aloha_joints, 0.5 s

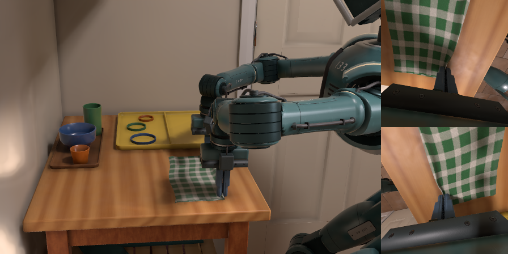R joints 79 14 -86 88 -101 92 -40, 454 -3 768, 1 -1 -100, 92 40 0, 3. L joints 99 53 -112 125 -94 75 5, 363 198 769, 1 0 -100, -91 -41 -1, 3. Torso joints 253. Base. Camera 116 1223 1320, 29 -89 -34, -95 -32 2
[1.735, 0.933, -1.949, 2.179, -1.637, 1.306, 0.089, 0.03, 1.382, 0.242, -1.495, 1.539, -1.763, 1.602, -0.694, 0.03, 0.253, 0.000, 0.000, 0.000]

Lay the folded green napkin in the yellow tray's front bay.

[1.732, 0.934, -1.948, 2.163, -1.631, 1.304, 0.072, 0.05, 1.381, 0.234, -1.494, 1.518, -1.758, 1.599, -0.709, 0.05, 0.252, 0.000, 0.000, 0.000]
